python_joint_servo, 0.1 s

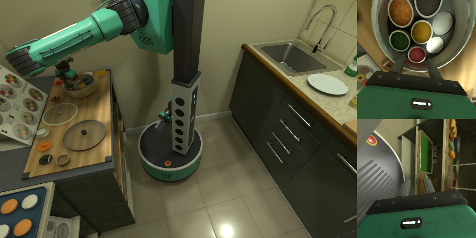R joints -4 6 -93 41 -139 -27 67, 52 96 519, 22 81 -55, 29 48 83, 34. L joints 66 58 -97 104 69 -68 -28, 512 329 895, 0 1 -100, -98 -19 0, 59. Torso joints 785. Base. Camera -506 918 1613, 30 -64 -71, -90 -44 2
right.servo_j([-0.073, 0.096, -1.623, 0.708, -2.429, -0.477, 1.175])
right.gripper.move(0.034)
left.servo_j([1.158, 1.008, -1.686, 1.817, 1.212, -1.190, -0.486])
left.gripper.move(0.059)
torso.move(0.785)
base.move(0.000, 0.000, 0.000)

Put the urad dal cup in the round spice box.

right.servo_j([-0.073, 0.096, -1.622, 0.708, -2.428, -0.476, 1.174])
left.servo_j([1.196, 1.081, -1.658, 1.878, 1.252, -1.238, -0.519])
